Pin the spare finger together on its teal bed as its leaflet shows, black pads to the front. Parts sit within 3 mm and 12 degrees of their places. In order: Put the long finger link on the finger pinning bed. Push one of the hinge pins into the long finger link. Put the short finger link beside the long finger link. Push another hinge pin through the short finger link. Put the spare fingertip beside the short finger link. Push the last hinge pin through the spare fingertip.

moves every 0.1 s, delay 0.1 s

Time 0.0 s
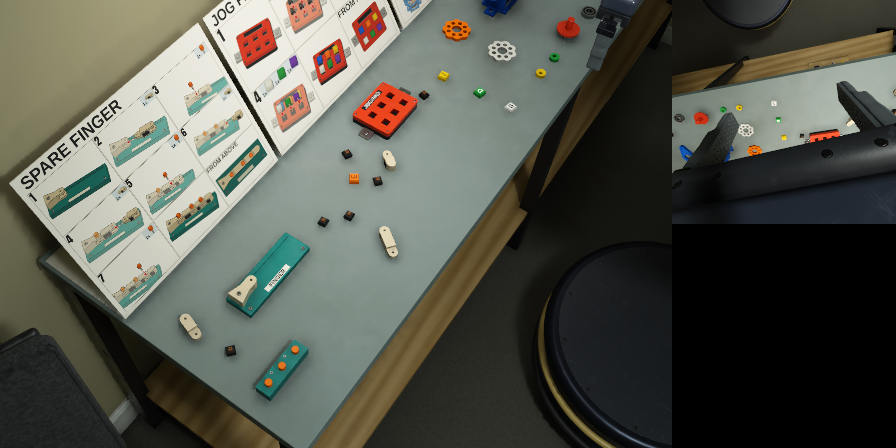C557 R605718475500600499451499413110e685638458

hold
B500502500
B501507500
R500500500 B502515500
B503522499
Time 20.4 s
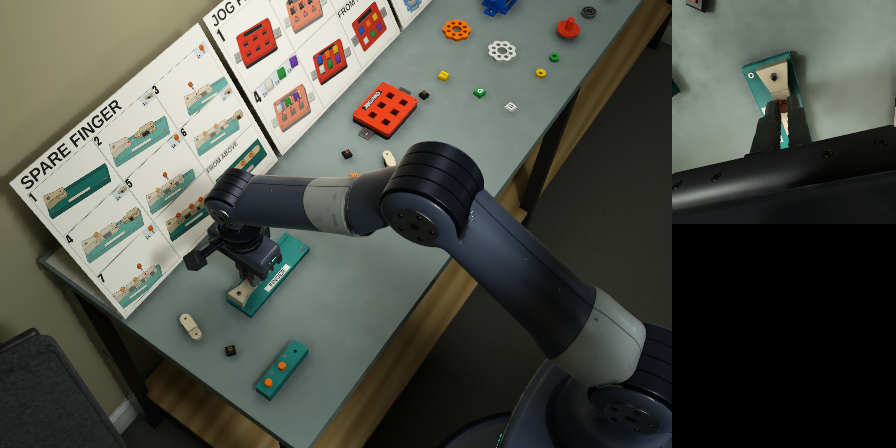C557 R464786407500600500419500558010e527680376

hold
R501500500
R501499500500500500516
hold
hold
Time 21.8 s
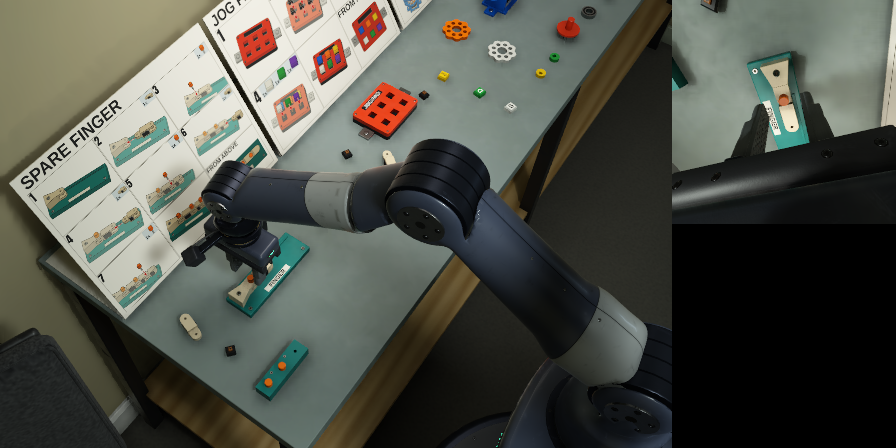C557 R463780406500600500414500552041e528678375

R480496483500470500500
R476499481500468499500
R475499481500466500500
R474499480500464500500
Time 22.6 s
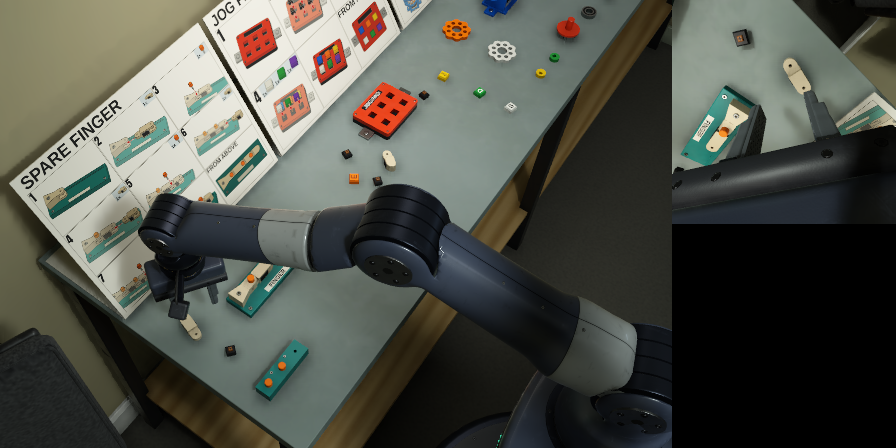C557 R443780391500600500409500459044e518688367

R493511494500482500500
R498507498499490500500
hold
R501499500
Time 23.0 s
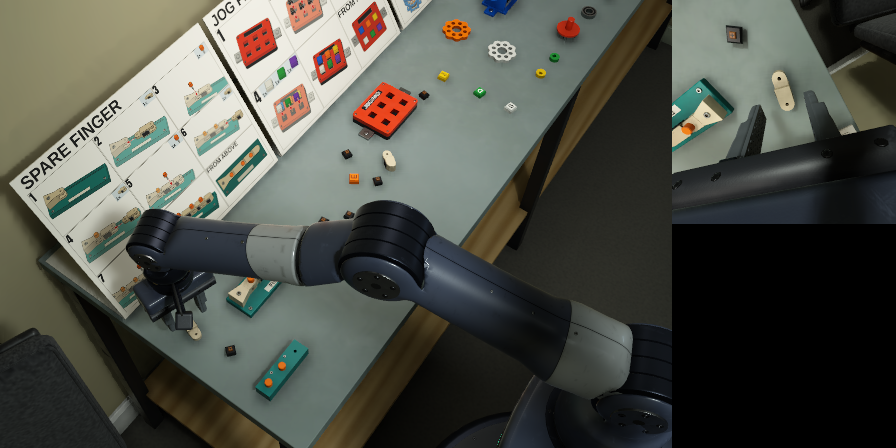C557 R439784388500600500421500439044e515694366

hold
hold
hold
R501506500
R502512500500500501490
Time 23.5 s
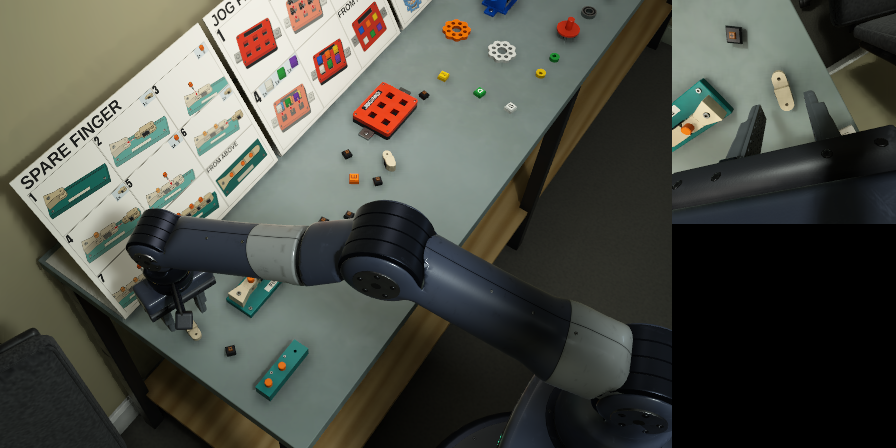C557 R439784388500600500420500439044e515694366

R502514500
R501513500
R501511500
R501508500
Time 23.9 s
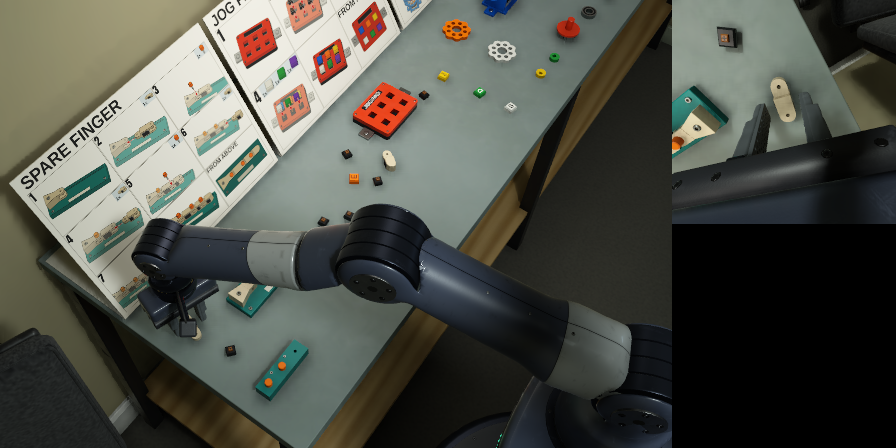C557 R440791388500600500420500439034e514697366

R501504500
hold
R501500500
hold
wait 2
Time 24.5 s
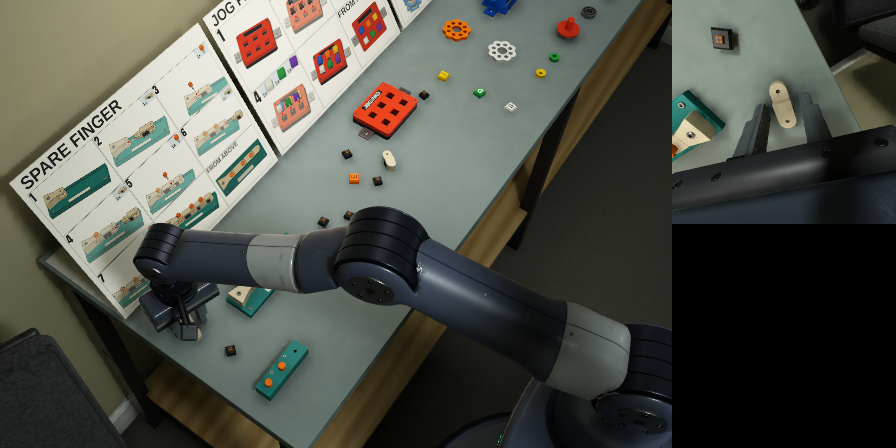C557 R440793388500600500420499439034e513698367

R501499501500499500466
hold
hold
hold
hold
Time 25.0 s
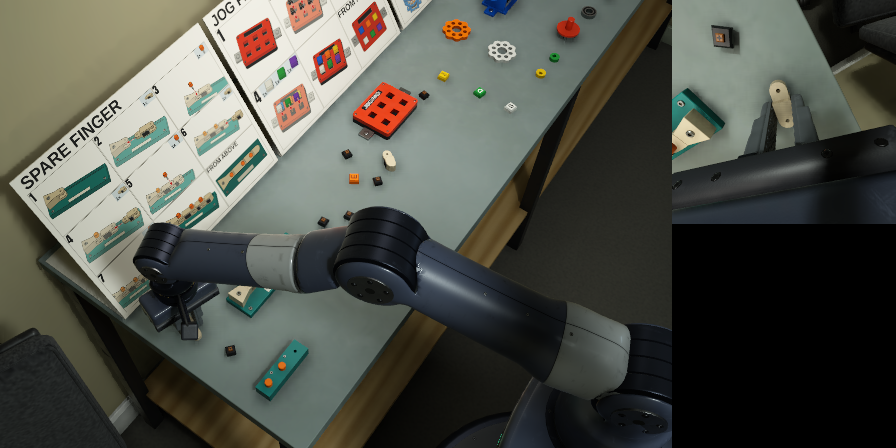C557 R439793388500600500421500439019e513698367

hold
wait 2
R501493500
R502486500500501500500
R506478504500502500500
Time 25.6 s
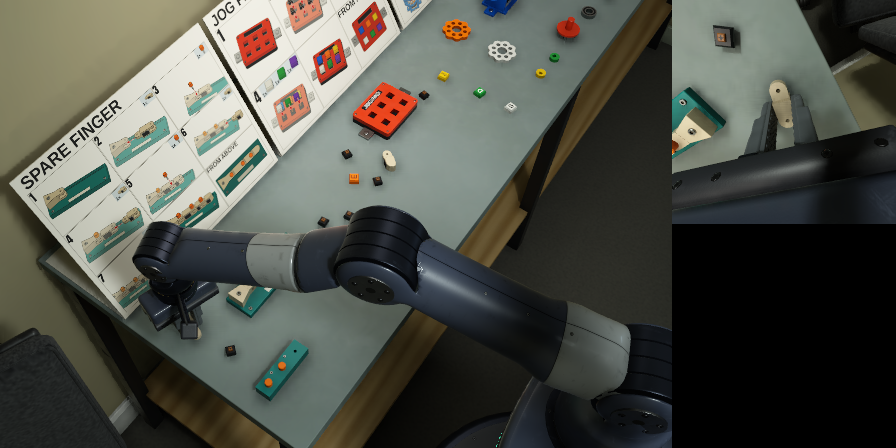C557 R439791388500600500421500439018e514698367

R510473509500504500500
R516474515500511500500
R521479520500520500500
R529488528500528500500
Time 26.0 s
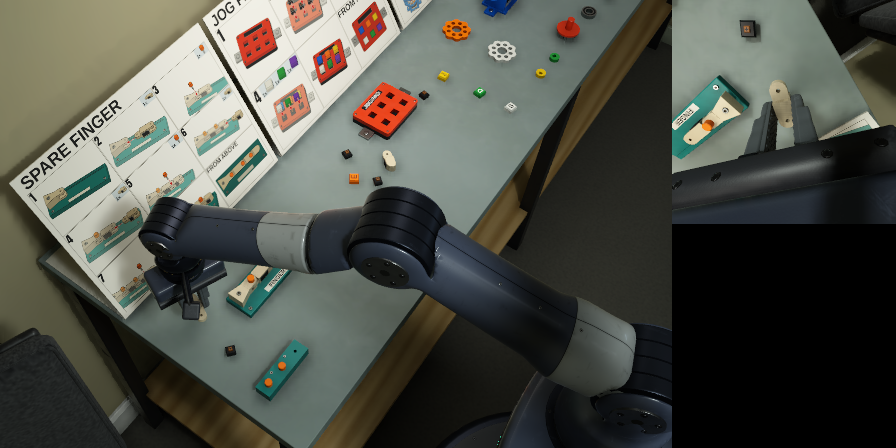C557 R444781393500600500414500449018e518690368

R536494534500534500500
R540498537500536500500
R541498539501537500500
R541500538501537500500
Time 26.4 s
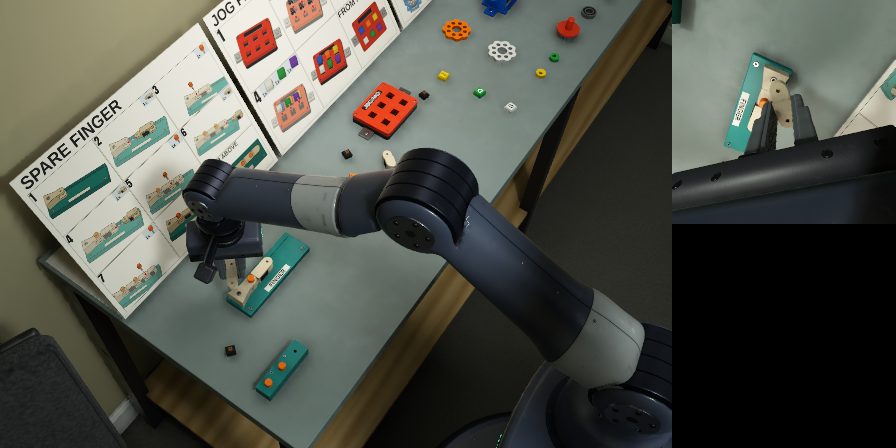C557 R459779407500600500400500498018e526681374

R539502535500535500500
R533509530500531500500
R523515523500525500500
R515517513500518500500
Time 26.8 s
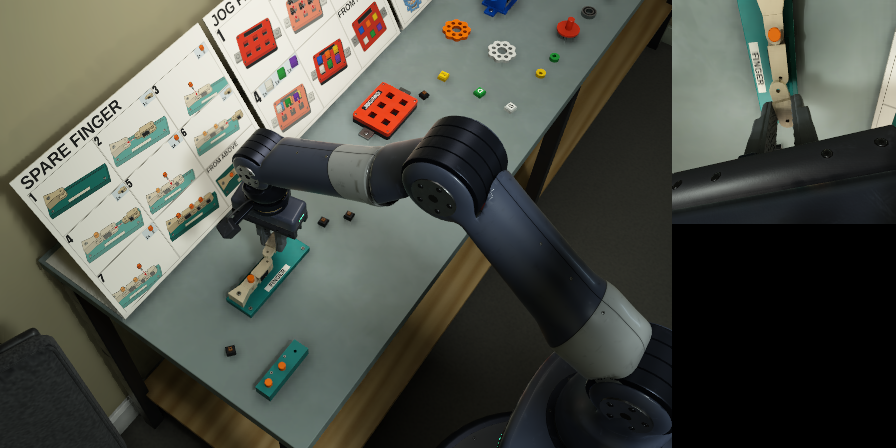C557 R474782422500600500411500546018e533677382

R509514507501513500500
R504508503501507500500
hold
hold
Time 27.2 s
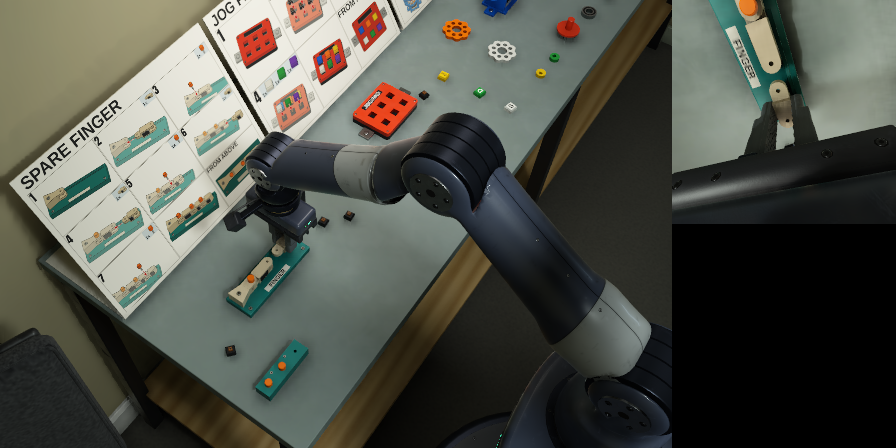C557 R477787425500600501420500560018e534679385

R501499499
hold
R500502499
R499504498
R499504498
R500504498
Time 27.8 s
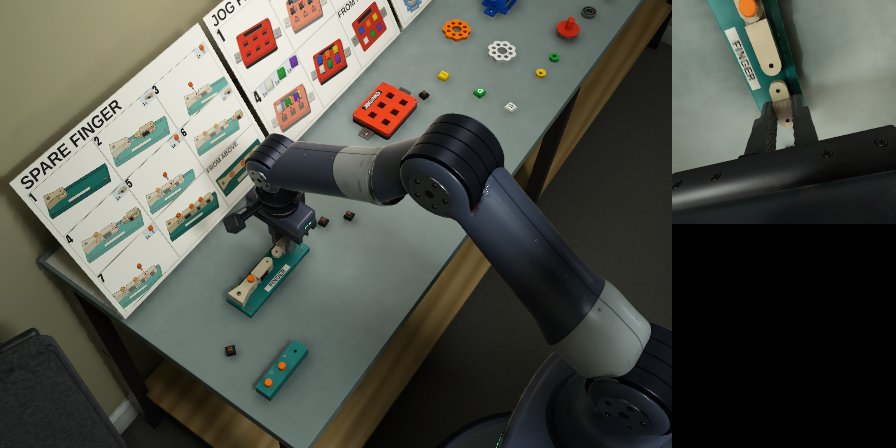C557 R477788424500600501420500560018e533680385

R500504498
R499502498
R498500497
R497500496
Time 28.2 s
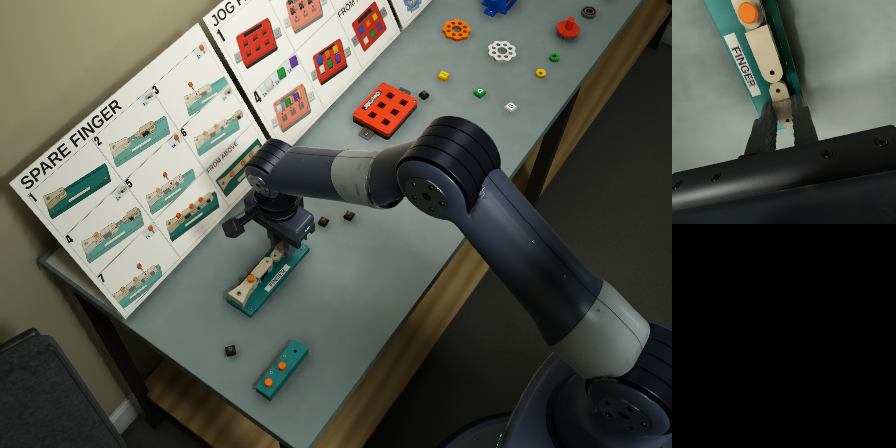C557 R476790424500600501420500559018e532680385

R497500495
R497500495
R498499495
R498499496
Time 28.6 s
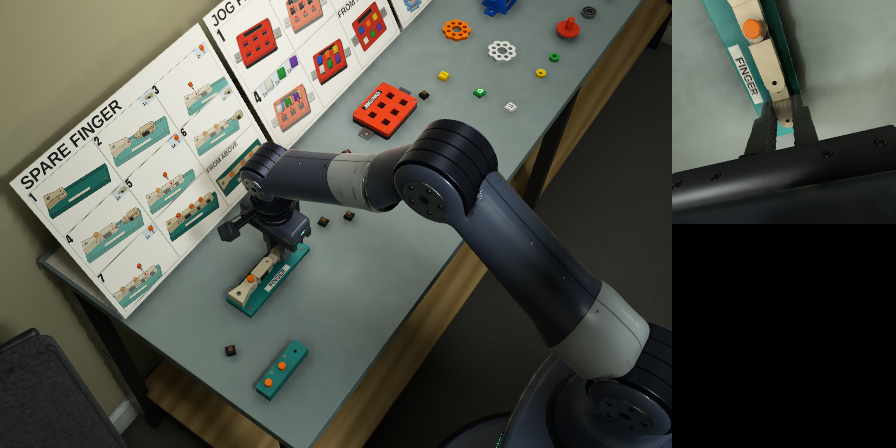C557 R475790422500600501420500559018e531681384

R498499496
R498499496
hold
hold
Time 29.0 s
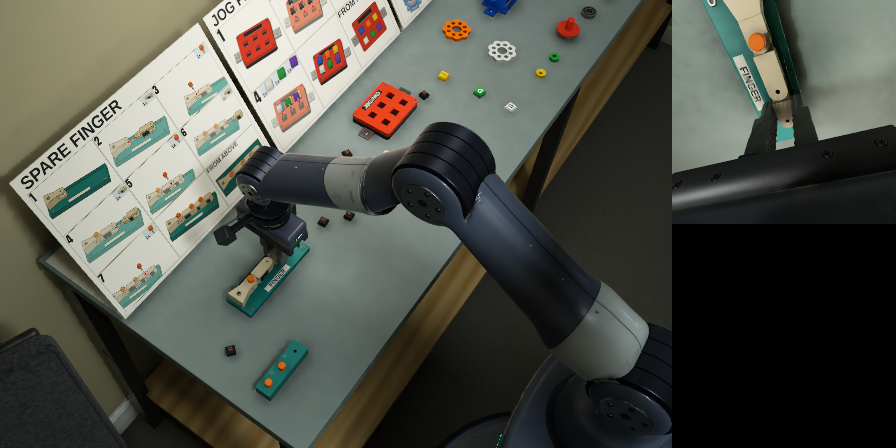C557 R473790420500600501420500559018e531681383

hold
R501499500500500500511
hold
hold
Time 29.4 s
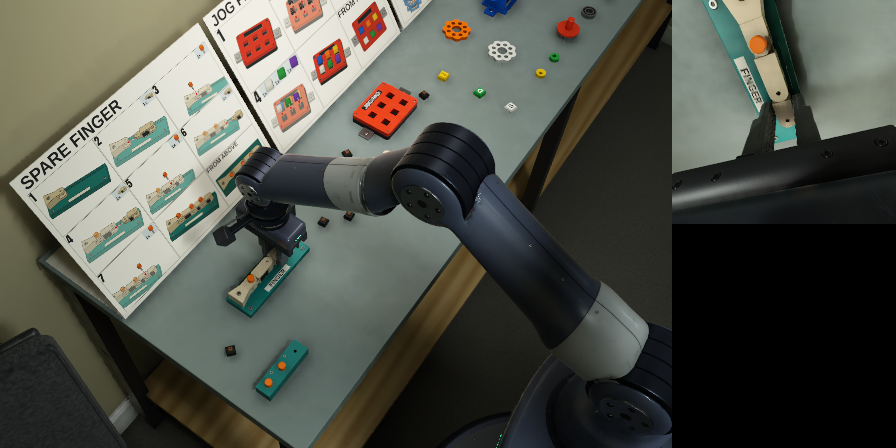C557 R473790420500600501420500559026e531681383

hold
R501498500
R501494500
R501490500
R501488500
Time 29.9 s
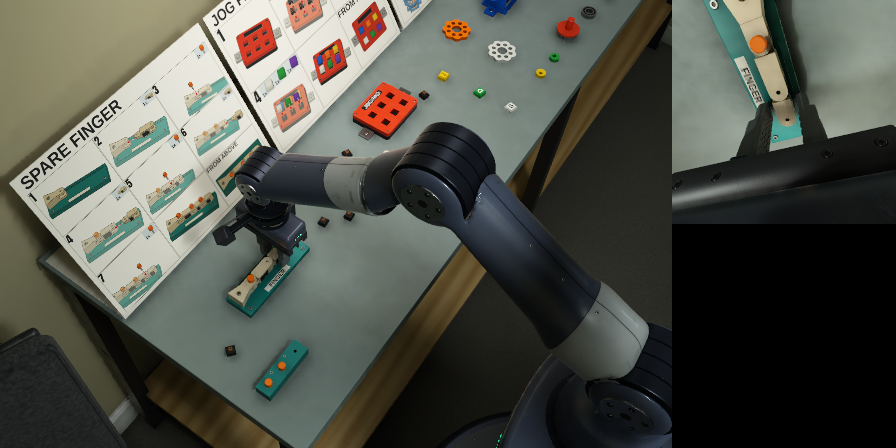C557 R473789420500600501420500559029e531680383

R501487494
R502484484
R504486471
R505492459
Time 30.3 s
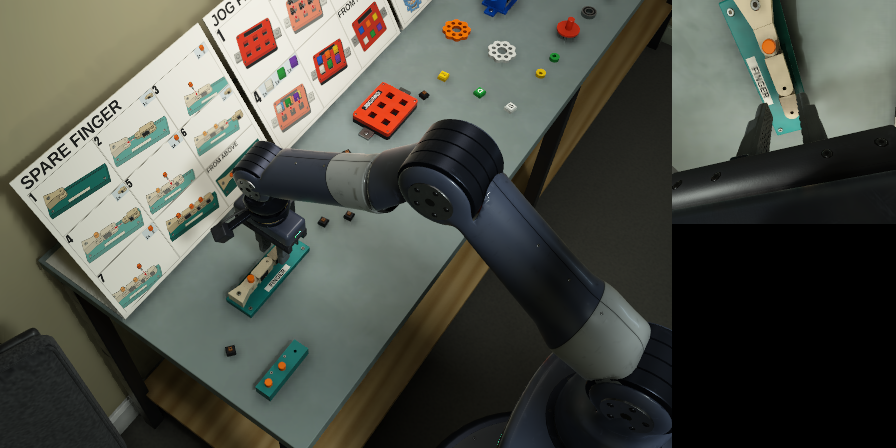C557 R473783417500600501420500559029e533676380

R506497448499499500500
R506499443
R506499444
R507499445
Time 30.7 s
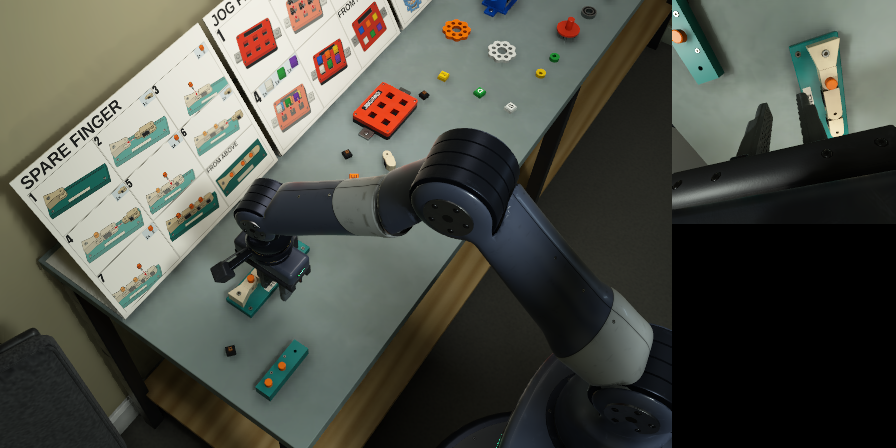C557 R476781396500600500419500559029e534668370

R506499452
R505499459499499501500
R504501469
R504505479
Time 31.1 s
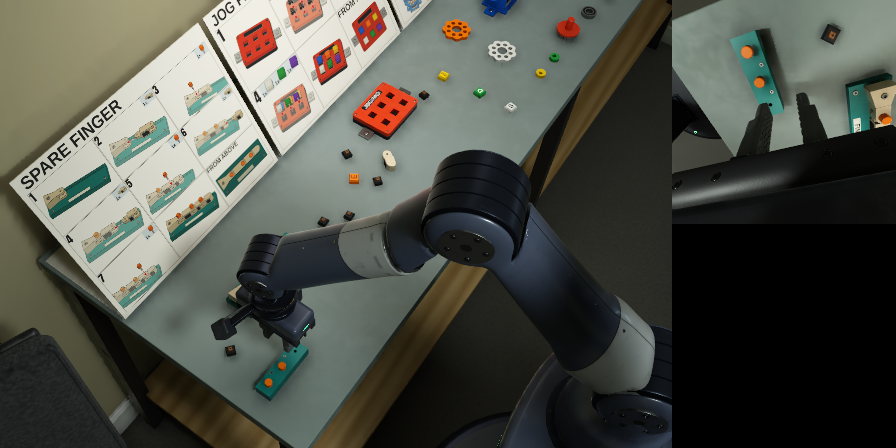C557 R478781375500600500419500558029e536663359

R502507488
hold
hold
R501499500500500500500
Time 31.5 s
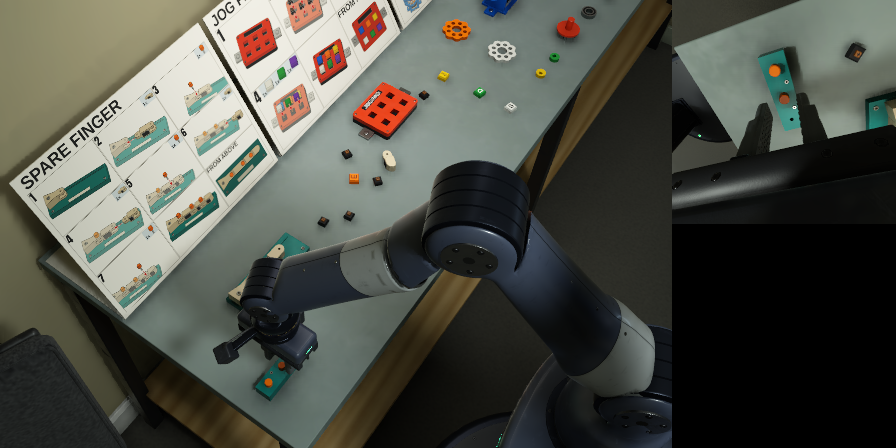C557 R478784369500600500419500558029e535663356

hold
hold
R501505501
R501509501
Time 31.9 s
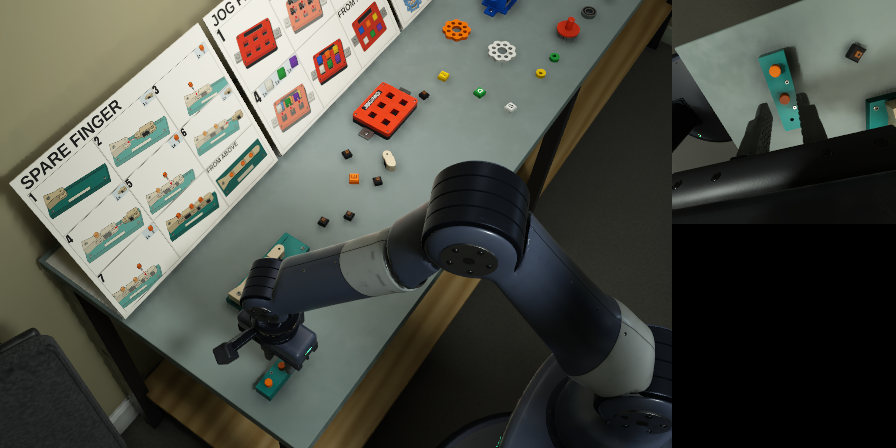C557 R478783369500600500419500558029e535663356

R501510500
R501508500
R501506500
hold
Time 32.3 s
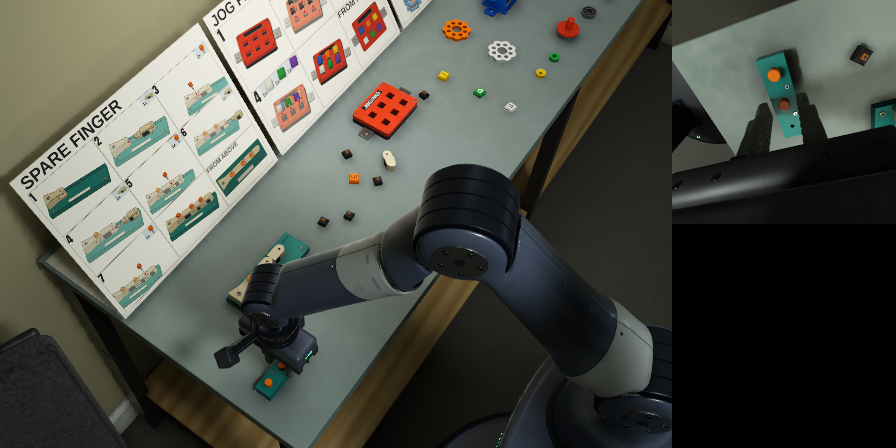C557 R478788369500600500419500558029e533665357

R501500500
R501500500
hold
hold
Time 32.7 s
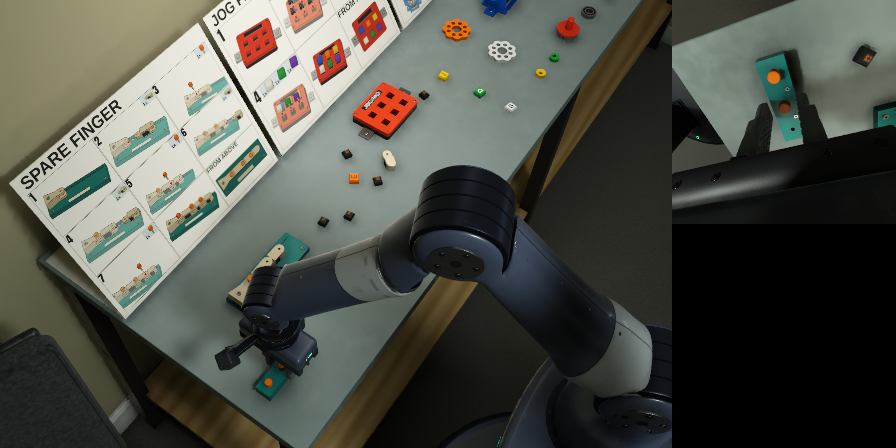C557 R478789369500600500419500558029e532666357

R501499501500500500471
hold
R501499500
hold
hold
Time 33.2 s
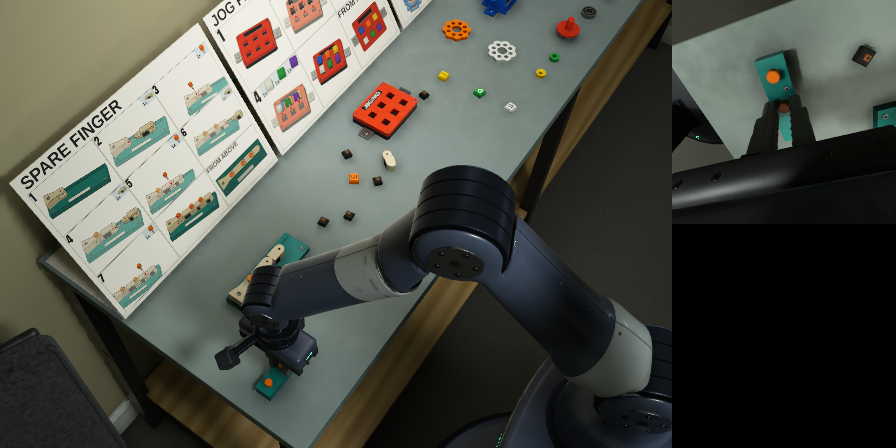C557 R478789369500600500419500558011e532666357

hold
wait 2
R501495500
R501491500
R501487500
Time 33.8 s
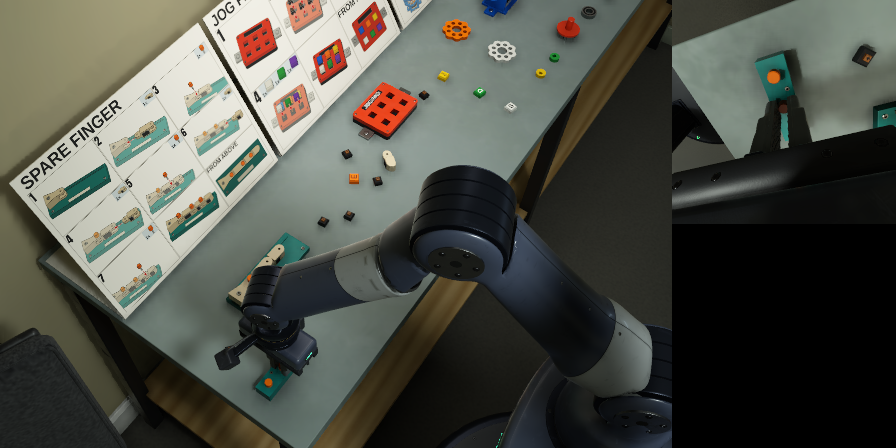C557 R478788369500600500419500558010e532665357

R501484502
R499480509
R498478519
R496485534
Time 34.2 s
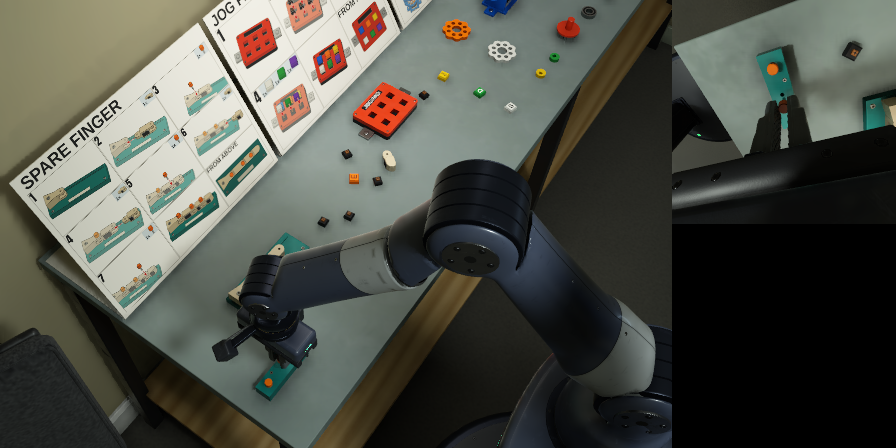C557 R478781370500600500419500558010e536662357

R494493545
R492499552
R491499554
R492499553
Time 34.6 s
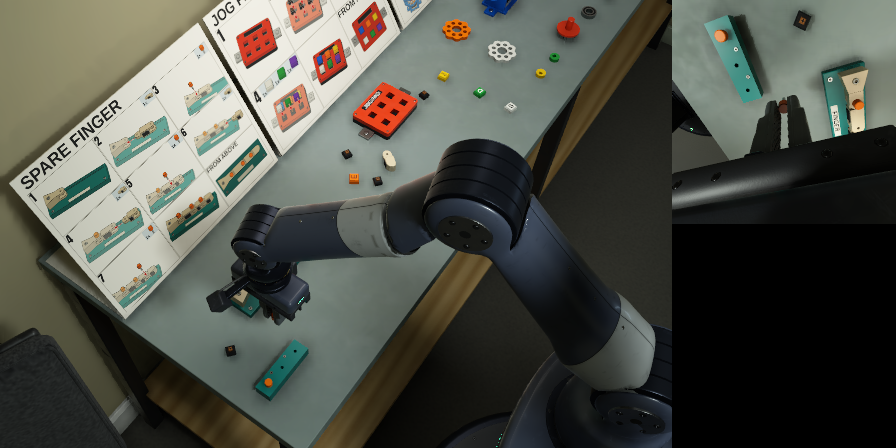C557 R475777388500600499419500558010e536665365

R493500549
R494500541
R495501532
R497505523
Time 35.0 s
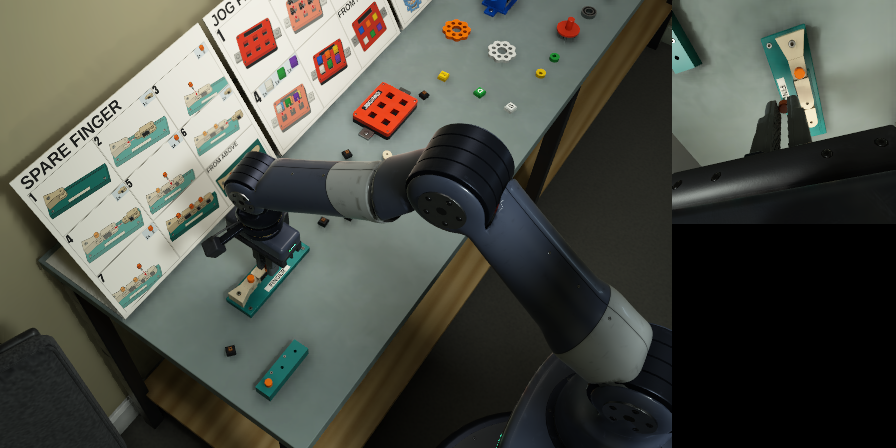C557 R471778409500600499419500558010e533672376

R499508513
R500505506
hold
hold
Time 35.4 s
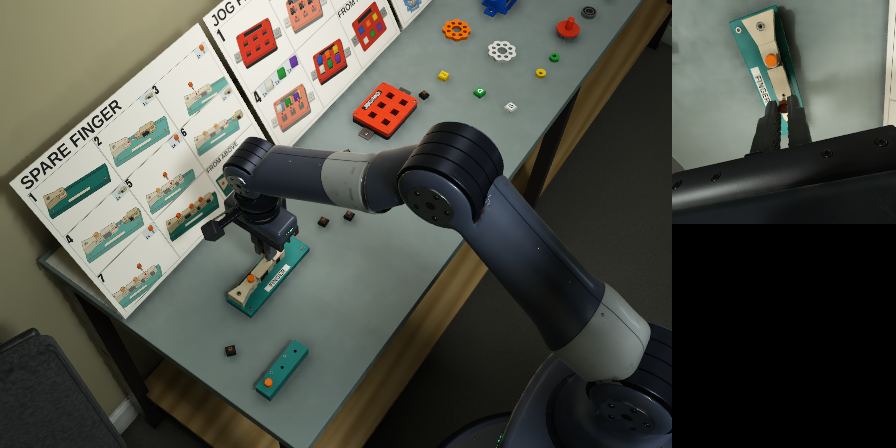C557 R470780416500600500419500558010e532676380

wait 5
R501500500
R502502500
R502503500
R501502500
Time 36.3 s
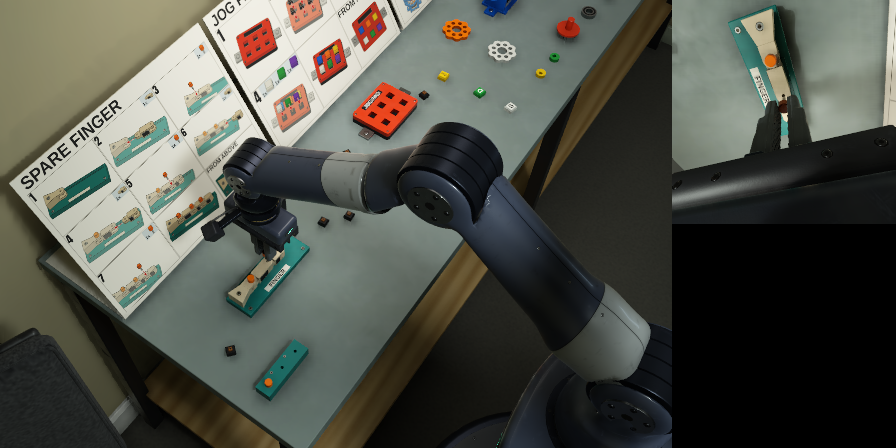C557 R470781416500600500419500558010e532677380

R500502500
R501503500
R501503500
R501504500
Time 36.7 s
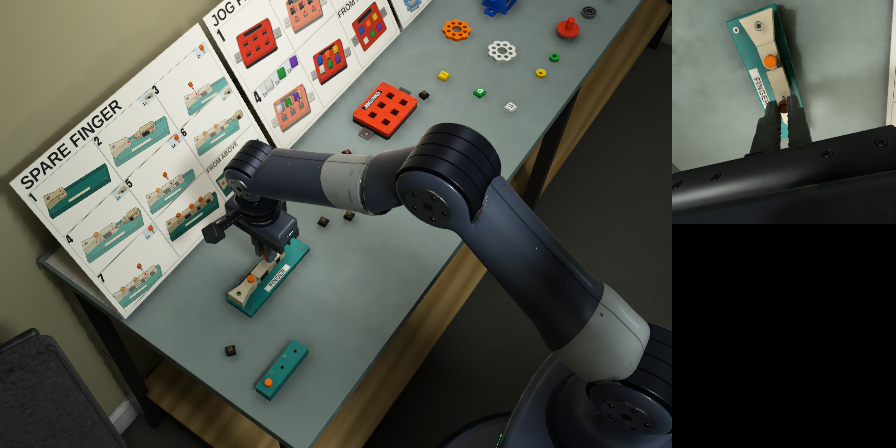C557 R470782416500600500419500558010e531677380

R501504500
R501504499
R501505499
R501505500
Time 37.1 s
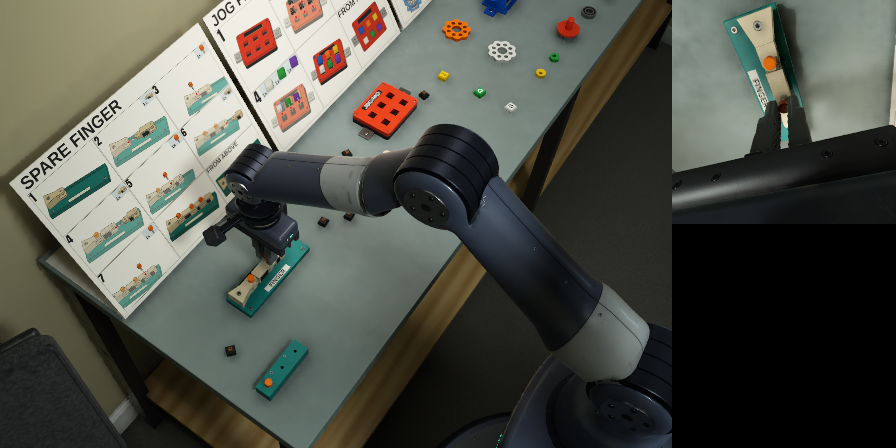C557 R470784416500600500419500558010e531678380

R501504500
R501504500
R501503500
hold
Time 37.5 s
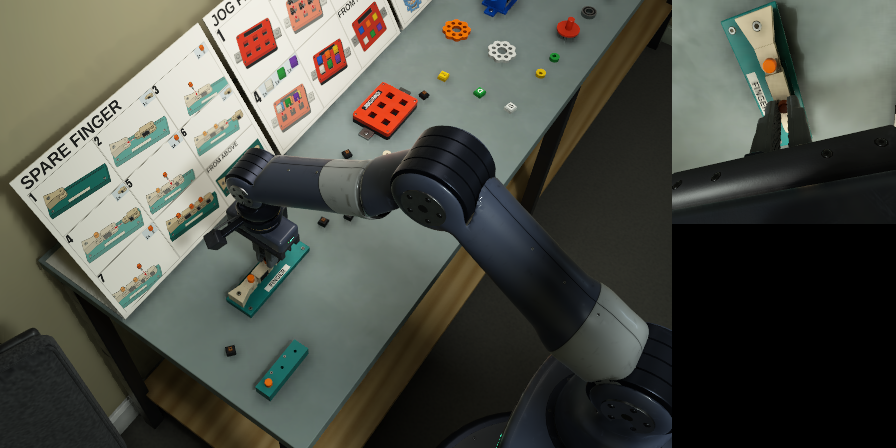C557 R470786416500600500419500558010e530679381

hold
R501500500
R501500500500500500515
hold
hold
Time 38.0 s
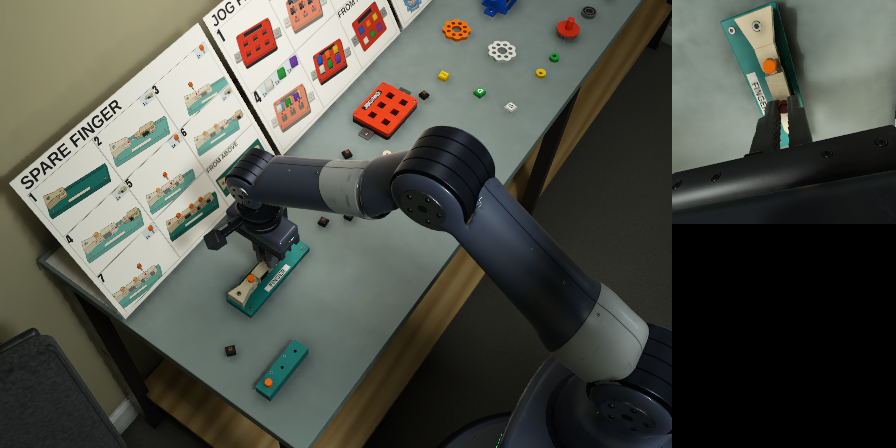C557 R470786416500600500419500558015e530679381

R501498500
hold
R501496500
R500493500
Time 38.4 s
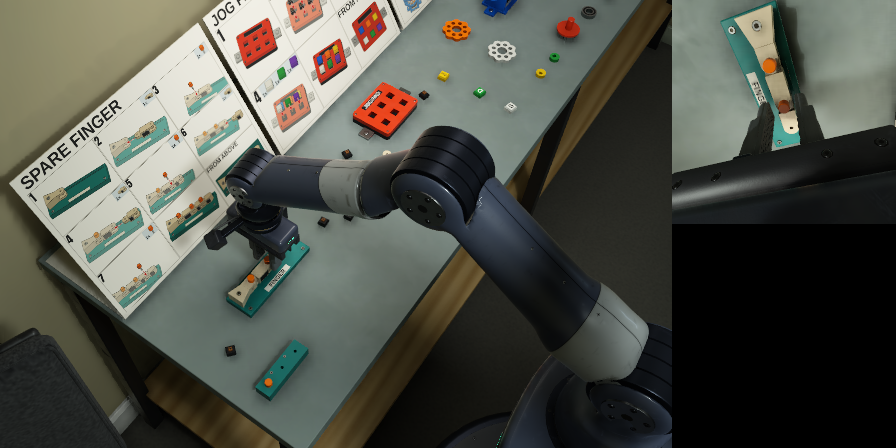C557 R470786416500600500419500558025e530679381

R500490500
R502487500500500500518
R506479504
R510471510500499500500
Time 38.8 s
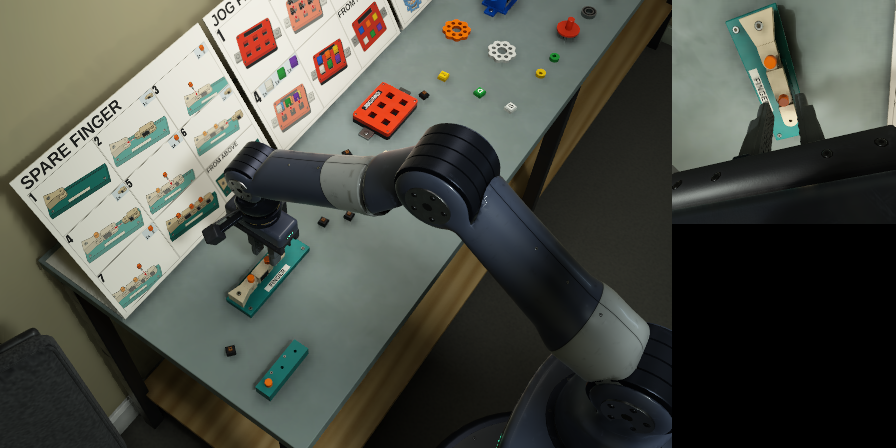C557 R470782416500600500419500558030e531677380

R519468519500494500500
R528471527500487500500
R536481535500483499500
R540492541500482499500
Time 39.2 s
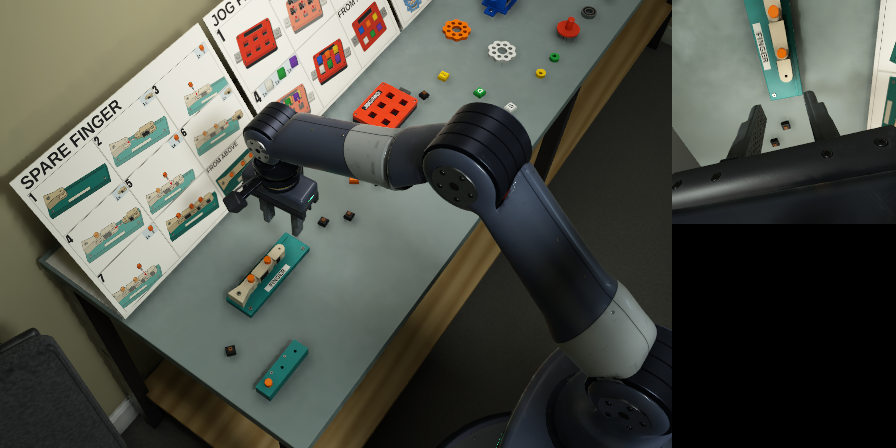C557 R479769426500600500412500547043e539670382

R542498542500482500500
R542499542500483500500
R542499542500482499500
R542500542500482499500
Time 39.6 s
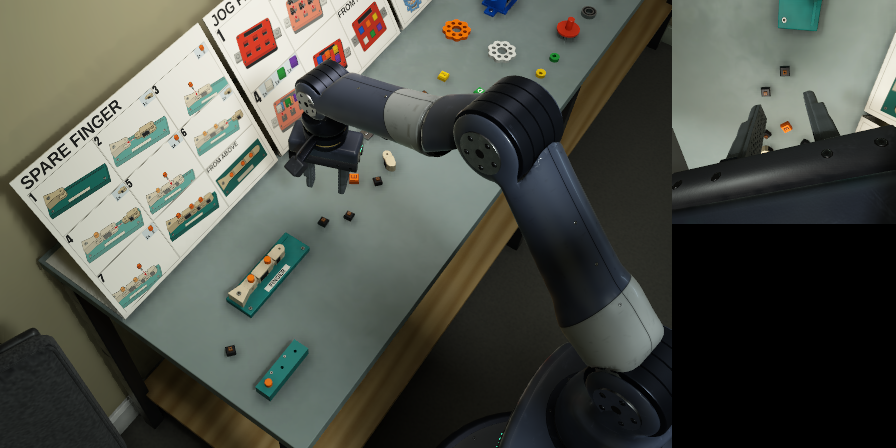C557 R497768444500600500402500522043e548669390

R543501542500482500500
R542504542501482500500
R537512538501483500500
R531521531500484499500
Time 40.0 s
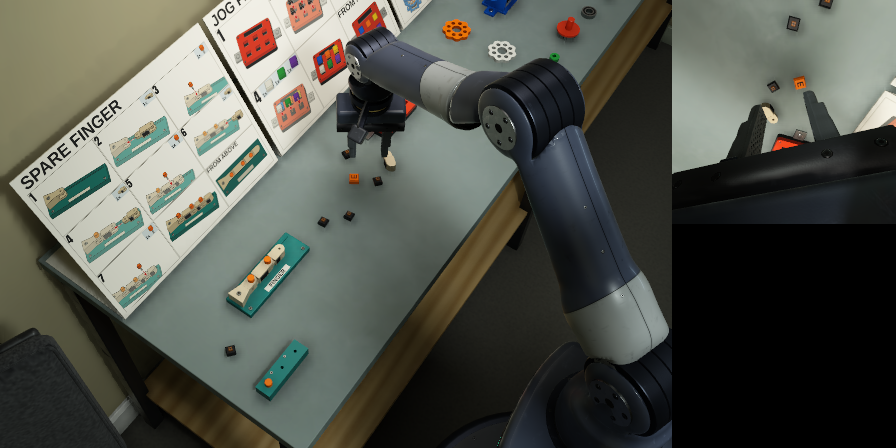C557 R515770463500600500400500495043e556671399

R524526523500486499500
R516526515501489500500
R510522509501492500500
R507516505500494500500
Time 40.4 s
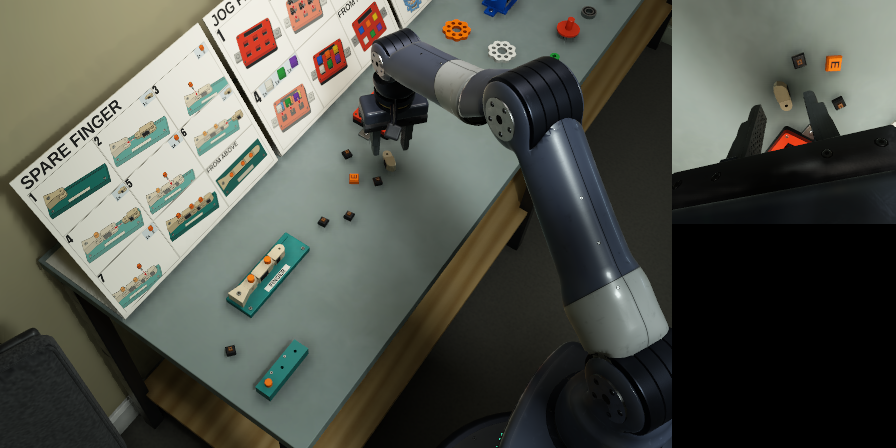C557 R524781472500600500403500476043e559678408

R503508502
R501502500
hold
hold
hold
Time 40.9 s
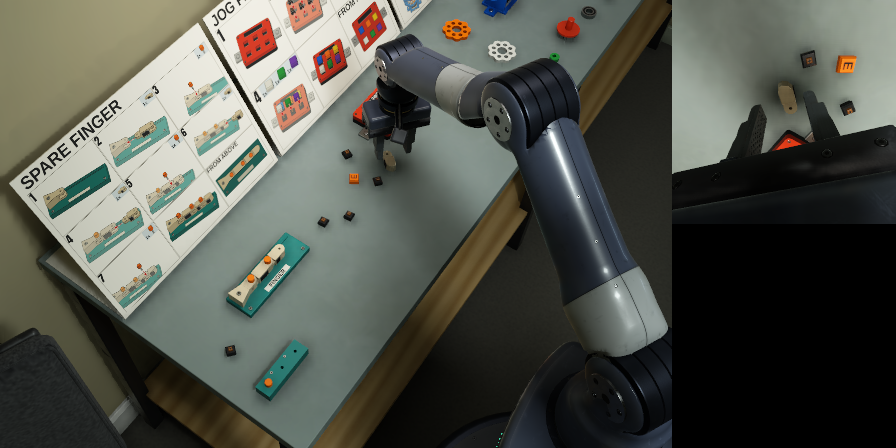C557 R525784473500600500404500472043e559681410

hold
R500499498
hold
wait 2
R499506500
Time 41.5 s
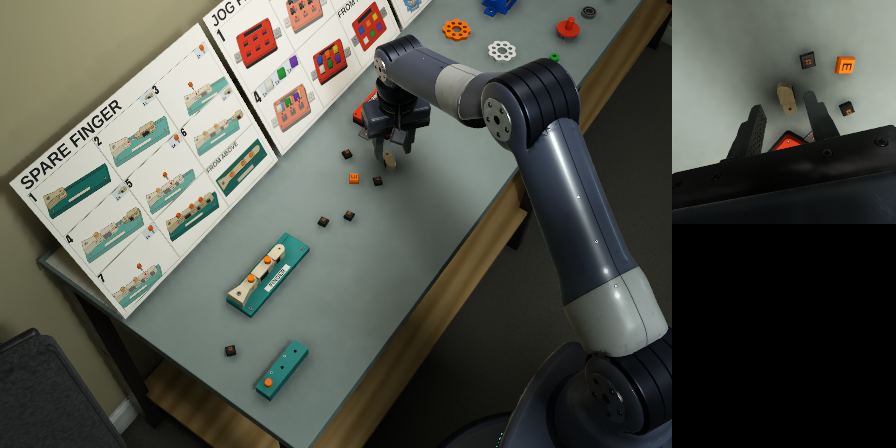C557 R525784473500600500404500472043e559681410

R498512500500500500490
R499514499
R500512499
R500511499
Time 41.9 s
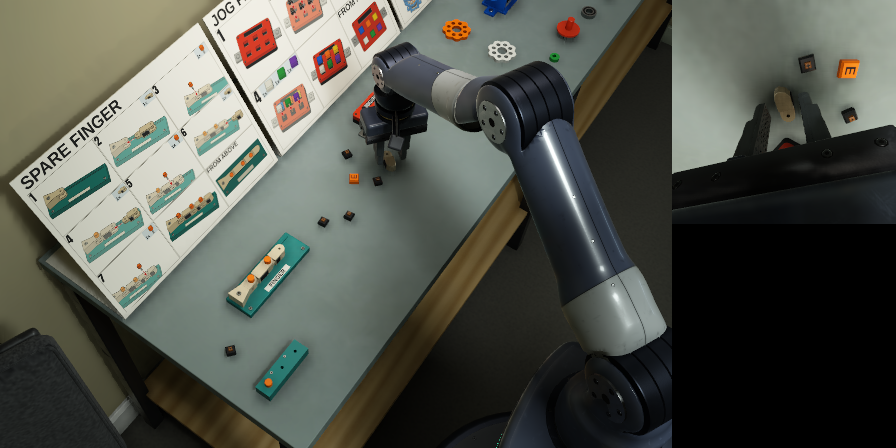C557 R524789473500600500404500472033e558683411

R500508500
R501504500
R501502499
hold
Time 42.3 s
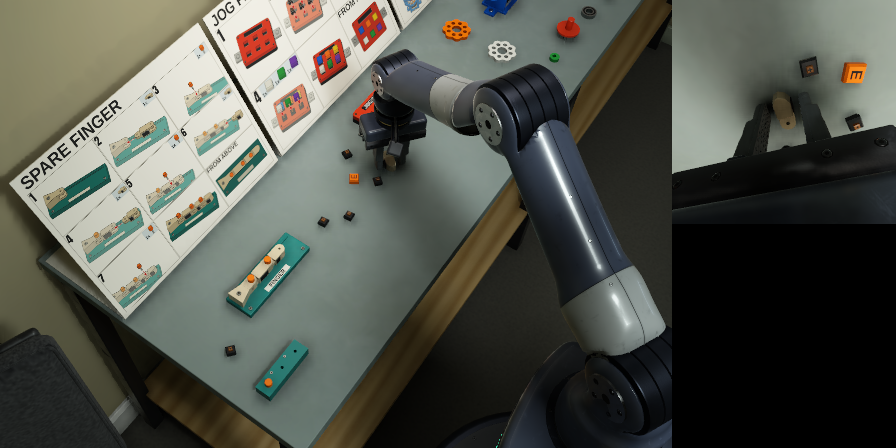C557 R524792473500600500404500472033e557686412

hold
hold
R501499500500500500466
hold
hold
